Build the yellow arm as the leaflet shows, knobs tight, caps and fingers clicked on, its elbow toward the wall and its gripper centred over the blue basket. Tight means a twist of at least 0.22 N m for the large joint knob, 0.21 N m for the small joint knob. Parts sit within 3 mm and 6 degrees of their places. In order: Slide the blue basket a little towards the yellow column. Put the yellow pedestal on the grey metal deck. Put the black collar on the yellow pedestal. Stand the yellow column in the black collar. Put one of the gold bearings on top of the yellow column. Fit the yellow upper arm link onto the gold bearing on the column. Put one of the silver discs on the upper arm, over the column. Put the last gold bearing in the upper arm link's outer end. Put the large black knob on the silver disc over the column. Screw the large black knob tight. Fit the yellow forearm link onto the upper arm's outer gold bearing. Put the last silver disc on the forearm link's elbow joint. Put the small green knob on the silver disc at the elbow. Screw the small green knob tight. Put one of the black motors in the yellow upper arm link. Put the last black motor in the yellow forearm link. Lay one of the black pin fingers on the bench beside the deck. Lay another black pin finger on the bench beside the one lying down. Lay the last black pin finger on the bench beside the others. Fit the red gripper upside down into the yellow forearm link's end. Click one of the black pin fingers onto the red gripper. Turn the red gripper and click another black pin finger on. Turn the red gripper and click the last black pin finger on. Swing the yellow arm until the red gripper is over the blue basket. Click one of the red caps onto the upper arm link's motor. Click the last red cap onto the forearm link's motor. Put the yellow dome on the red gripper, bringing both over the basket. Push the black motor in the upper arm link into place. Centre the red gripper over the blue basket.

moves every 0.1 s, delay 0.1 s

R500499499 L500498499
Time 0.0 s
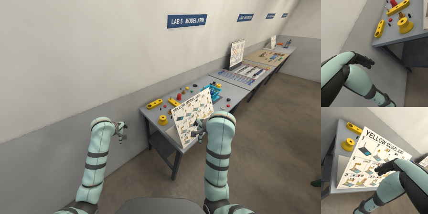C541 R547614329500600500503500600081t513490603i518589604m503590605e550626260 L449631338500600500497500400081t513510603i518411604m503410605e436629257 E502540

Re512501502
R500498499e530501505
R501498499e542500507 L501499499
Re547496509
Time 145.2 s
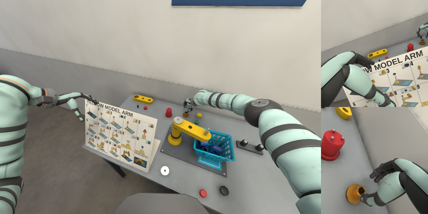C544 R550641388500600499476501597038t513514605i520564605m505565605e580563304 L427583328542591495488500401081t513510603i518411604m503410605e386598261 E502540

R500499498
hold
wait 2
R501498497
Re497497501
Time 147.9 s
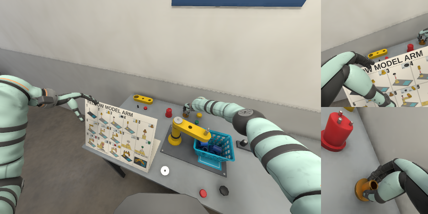C544 R550653388500600500477500597019t513523605i520554606m505555605e575573303 L427583328542591495488500401081t513510603i518411604m503410605e386598261 E502540

R500487498t503529486i497485494m500486493
R501475497500499500500t503528487i497485495m499484493
R501463493500497500500t503528487
R501455488500495500500t502527488e522457501
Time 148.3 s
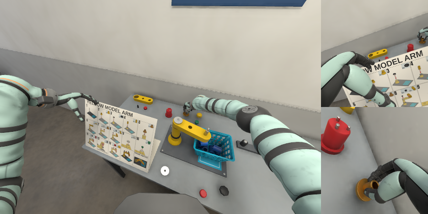C544 R550648388500600500476500597014t514527603i520551605m505555605e578568304 L427583328542591495488500401081t513510603i518411604m503410605e386598261 E502540

R501452481500492500500t502524489i498488495m501485493
R500453474500488500500t501521492i498490496m501488495
R500456468500485500500t500518493i499492497m501489496
R501459465499484500500t500516494i499493497m500490496
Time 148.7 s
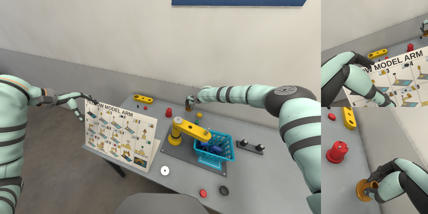C544 R551629381500600501465499594013t514527604i520550605m505555605e590548302 L427582328542591495488500401081t513510603i518411604m503410605e386598261 E502540

R501461463499483500500t500515495i499494498
R501463462499482500500t500513496i498495498
R501465462499482500500
R501467462499482501500t501515495
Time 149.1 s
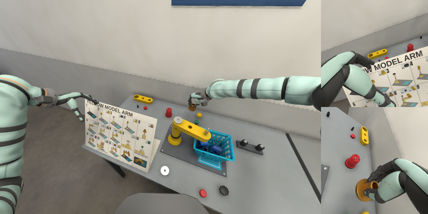C544 R551612365501600502443499582014t513526604i520550605m505555605e604537292 L427582328542591495488500401081t513510603i518411604m503410605e386598261 E502540

R501467462499482501500t501517494i499494498e522490477
R502467463500482500500t501519493i499493498m500489495e519491478
R502466462500482500500t502520493m500488495e518492477
R502466461499482500500t502520492i499492497e517492476
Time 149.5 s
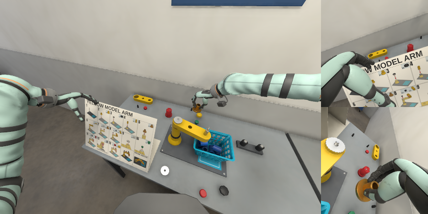C544 R551598349500600502423499564014t513526604i520550605m505555605e615533281 L427582328542591495488500401081t513510603i518411604m503410605e386598261 E502540

R503466460499482500500e515492476
R504466460499483501500t501519493i498493497e513492476
R503469458499485501500
R503475458499487500500t501518494i498494498
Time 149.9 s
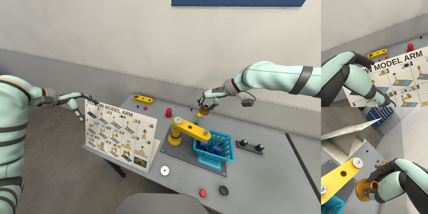C544 R552584333499600502409498542014t513526604i520550605m506555605e622529270 L427583328542591495488500401081t513510603i518411604m503410605e386598262 E502540

R503493465499491500500
R502512475499495500500
R501521487
R501520496
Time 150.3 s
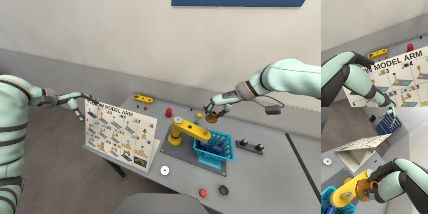C544 R554582318499600502404499529014t513526604i520551605m506555605e627528261 L427582328542591495488500401081t513510603i518411604m503410605e386598262 E502540

R501512499t501517494i499494498m499489495
hold
R499498498t501516494
hold
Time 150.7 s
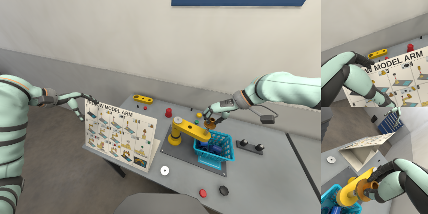C544 R554588317499600501404499529014t513526604i520551605m505555605e627530261 L427583328542591495488500401081t513510603i518411604m503410605e386598262 E502540

hold
Rt501518494i499493498m500488495
hold
R499498500
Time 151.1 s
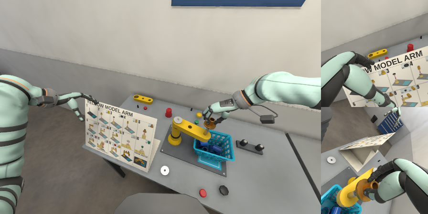C544 R554588317499600501404499529014t513526604i520551605m505555605e627530261 L427583328542591495488500401081t513510603i518411604m503410605e386598262 E502540

hold
R500498499
Rt501517494i499495498m500489495
hold
R501501498500500501500t501516494
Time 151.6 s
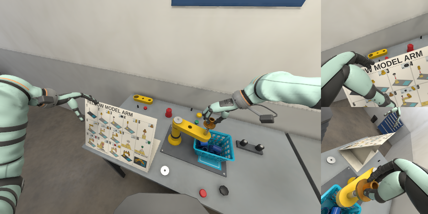C544 R553588317499600501404499529014t513526604i520550605m505555605e627530261 L427583328542591495488500401081t513510603i518411604m503410605e386598262 E502540

R503507495
R503512495499500501500
R501516497
R500516499t501518494m499488495
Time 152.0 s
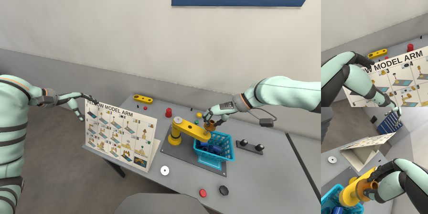C544 R554592316498600500404498529014t514526604i520550605m506555605e627531261 L427583328542591495488500401081t513510603i518411604m503410605e386598262 E502540

R500512499
R500512499e498502505
R499517499
R499517499
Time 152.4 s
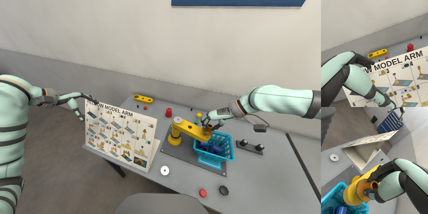C544 R554599316498600500404498529014t514526604i520551605m505555605e627533263 L427583328542591495488500401081t513510603i518411604m503410605e386598262 E502540

R500513499
R500508499
R500502499
hold
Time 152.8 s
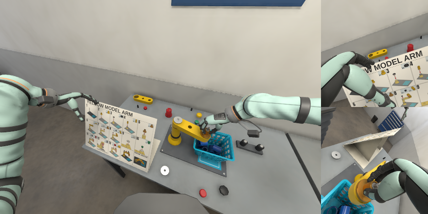C544 R554605316498600500404498529014t514526604i520551605m505555605e627536265 L427582328542591495488500401081t513510603i518411604m503410605e386598262 E502540

hold
Rt500513496i499496499m500491496
Rt500504499i500499500m500497499
Rt500499500i500501500m500501500
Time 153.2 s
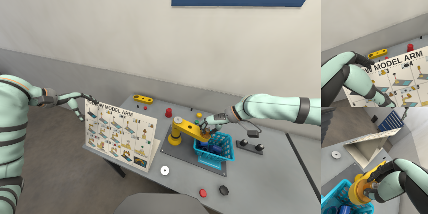C544 R554605316498600500404498529015t514526604i520551605m505555605e627536265 L427583328542591495488500401081t513510603i518411604m503410605e386598262 E502540

Rt500499500i500501500m500501500
Rt500499500i500502500m500502500
Rt500498500i500502500m500502500
Rt500496500i500506500m500504500
Rt499496500m500503500
Ri500504500m500501500
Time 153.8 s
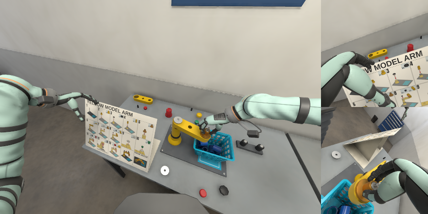C544 R554605316498600500404498529022t514522604i521555605m505559605e627536265 L427583328542591495488500401081t513510603i518411604m503410605e386598262 E502540

Ri499502500
R500497499t499497500i499503500m501501500
R500486499t499494500i500506500m501505500
R501473498t500497500i500503500m500502500
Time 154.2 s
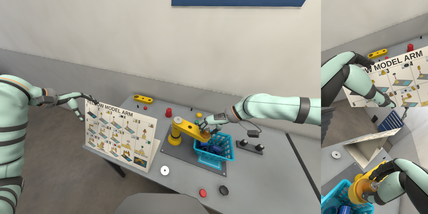C544 R554605316498600500404498529028t513519604i520559605m505560605e627536265 L427583328542591495488500401081t513510603i518411604m503410605e386598262 E502540

R506465492500499500500t500494500i500507500m500506500
R512466484500497500500t500492500i500508500m500508500
R520486474500492500500
R527509465500488500500
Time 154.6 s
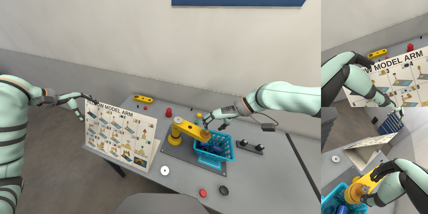C544 R556594314498600500404498528039t513514604i520566605m505565605e629531257 L427583328542591495488500401081t513510603i518411604m503410605e386598262 E502540

R528523462499485500500
R526528462499483500500
R519528461499482499500
R513528460499482499500
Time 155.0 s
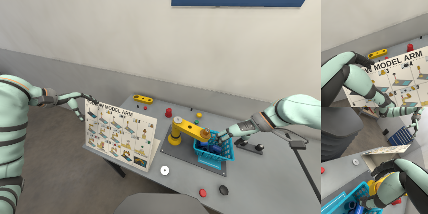C544 R568600298498600501400498506050t513508604i520571605m506571605e632532244 L427582328542591495488500401081t513510603i518411604m503410605e386598262 E502540

R508531460500481499500
R506534462500481499500
R505538466499482499500
R503542472499483499500
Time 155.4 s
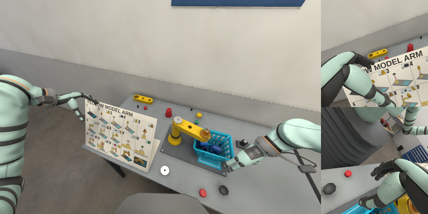C544 R573614281499600500403499478050t513508604i520571605m506571605e634534240 L427582328542591495488500401081t513510603i518411604m503410605e386598262 E502540

R502546480500485499500e500519525
R502546486500487500500e498521529
R501538491500491500500
R500527495501496499500
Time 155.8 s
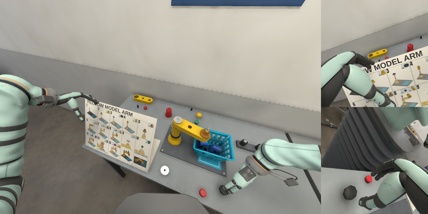C544 R574635272499600499410499456050t513508604i520571605m506571605e633542249 L427582328542591495488500401081t513510603i518411604m503410605e386598262 E502540

R500513497
hold
hold
hold
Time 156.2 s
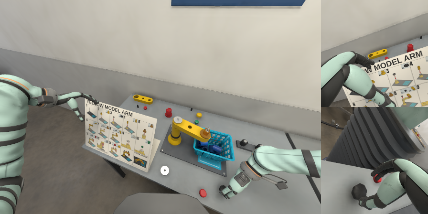C544 R574643270500600500412500452050t513508604i520571605m506571605e633547253 L427582328542591495488500401081t513510603i518411604m503410605e386598262 E502540

R500506500
R500514501t500503500i500497500m500497500
R500517500t500505500i500498500m500498500
R500516499500500499500t501514499i499494500m500494499
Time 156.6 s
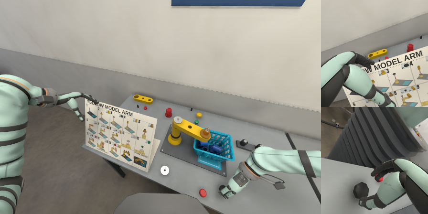C544 R574646271500600500412500452049t513508604i520570605m505570605e633549255 L427582328542591495488500401081t513510603i518411604m503410605e386598262 E502540

R500514499t500503500i500498500m500498500
R500511499500500500500t500497500
R500506499i500501500
Ri500501500m500501500
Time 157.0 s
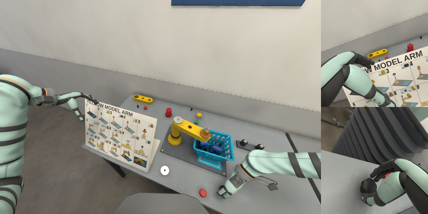C544 R574653271500600499412500452040t513515604i520567605m505567605e632554258 L427582328542591495488500401081t513510603i518411604m503410605e386598262 E502540

hold
Rt500503500i500497500m500497500
Rt500505500i500491500m500491500
Rt500505500i500495500m500493500
Rt500505500i500495500m500495500
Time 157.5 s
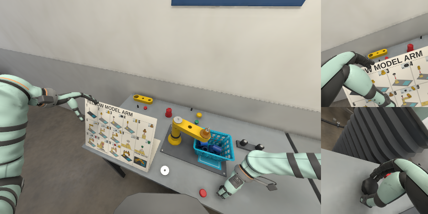C544 R574653271500600499412500452038t513513604i520564605m505564605e632555258 L427582328542591495488500401081t513510603i518411604m503410605e386598262 E502540

Rt500501500i500496500m500499500
Rt501511498i500494499m500494498
Rt502525493i499489497m499488495
Rt503534487i498485495m499484493
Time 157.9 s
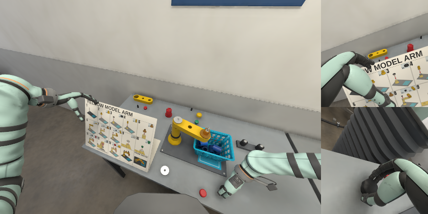C544 R574653271500600499412500452032t513515605i520559605m505561605e632555258 L427582328542591495488500401081t513510603i518411604m503410605e386598262 E502540

R500497499i498485495
R499487499t503533488i498483495m500483494
R496476501t503532488
R486469505500502500500t502530489i498484495m500484494
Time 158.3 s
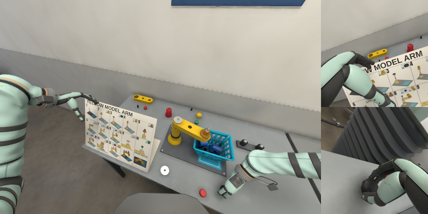C544 R574651271500600500412500452028t513518604i520559605m505559605e632553257 L427582328542591495488500401081t513510603i518411604m503410605e386598262 E502540

R474465510500504500500t502526491i498487496m499487495
R467466514500506500500t501522494i498490498m499489497
R463469516500509500500t501518495i498491498m499491497e492490520
R461470517500511501500t501516496i498492498
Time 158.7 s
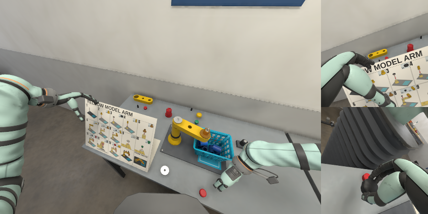C544 R566639274501600500410501456028t513518604i521558605m505559605e631547259 L427582328542591495488500401081t513510603i518411604m503410605e386598262 E502540

R461469517500511501500t501513497i499493498m500492498
R463469518500512501500t501515497i499492498
R465469521500513501500t501520495i499490498m500490497
R468468525500514501500t502523494i499489497m500488496
